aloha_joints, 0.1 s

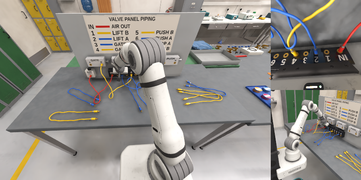R joints -23 32 94 -29 27 48, 695 220 75, 53 -1 -85, 3 100 0, 12. Torso joints 405. Base. Head -3 46. Camera 4 145 597, 70 -4 -72, -6 -100 0
[-0.407, 0.558, 1.649, -0.507, 0.476, 0.832, 0.11, 0.405, 0.000, 0.000, 0.000, -0.060, 0.800]

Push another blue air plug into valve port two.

[-0.409, 0.558, 1.651, -0.519, 0.469, 0.845, 0.00, 0.405, 0.000, 0.000, 0.000, -0.060, 0.800]
